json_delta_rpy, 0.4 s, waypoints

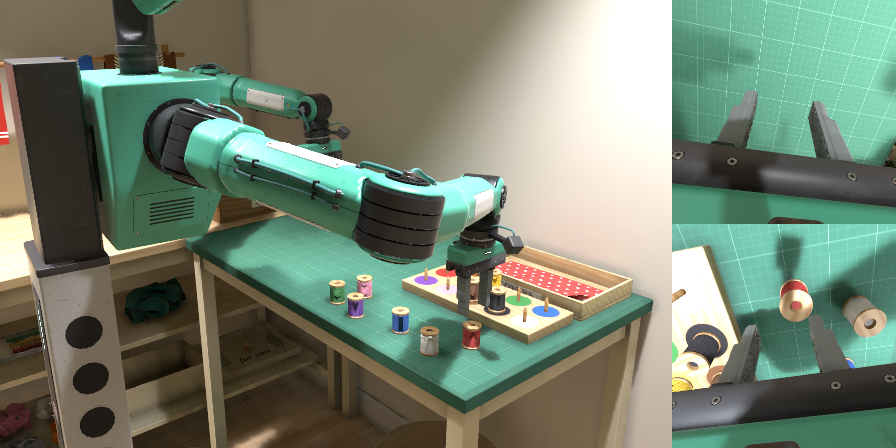R 503 -447 879, -1 0 -100, -99 -12 1, 47. L 536 156 960, 2 -15 -99, -99 -12 0, 50. Base. Camera -277 -1254 1395, 49 81 -31, 85 -52 -2

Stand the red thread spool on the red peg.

{"right": {"position": {"x": -12.8, "y": -14.2, "z": -44.5}, "rotation": {"roll": 0.0, "pitch": 0.1, "yaw": 0.0}}, "left": {"position": {"x": 0.1, "y": 0.1, "z": -0.1}}, "base": {"forward": -0.1, "left": -0.1, "turn_left": 0.0}}
